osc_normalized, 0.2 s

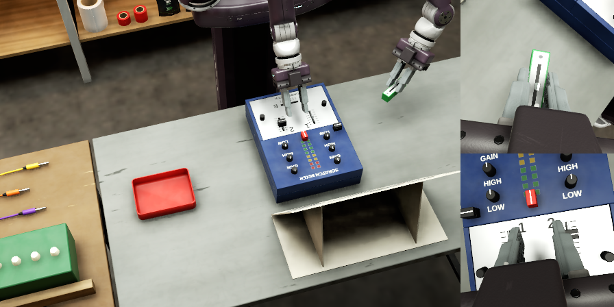R 436 -13 136, 57 1 -82, 1 -100 -1, 36. L 441 272 150, 28 -50 -82, -87 -49 1, 21. Base. Camera 1487 -417 1492, -57 11 -81, 25 97 -4

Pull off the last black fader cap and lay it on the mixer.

[-0.066, -0.184, -0.028, 0.004, 0.009, -0.007, 0.23, 0.000, 0.000, 0.000, 0.000, 0.000, 0.000, 1.00, 0.000, 0.000, 0.000]
